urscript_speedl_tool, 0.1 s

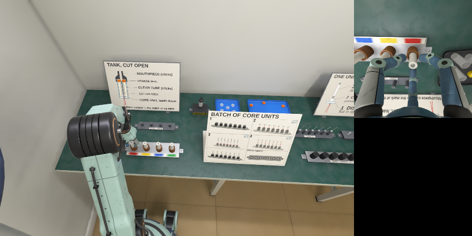R -254 916 437, 0 100 -1, -84 0 53, 31, tips 0 -25 146, 20 12 147, -20 11 146. Base. Camera 996, -1 84 54, 100 2 0

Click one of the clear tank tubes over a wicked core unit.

speedl(in_tool([0.000, 0.000, 0.000, 0.00, 0.00, 0.00]), a=5)
rq_move(187)
set_thumb([0.000, 0.000, 0.000])
set_index([-0.009, -0.008, 0.000])
set_middle([0.000, 0.000, 0.000])
set_base([0.000, 0.000, 0.00])
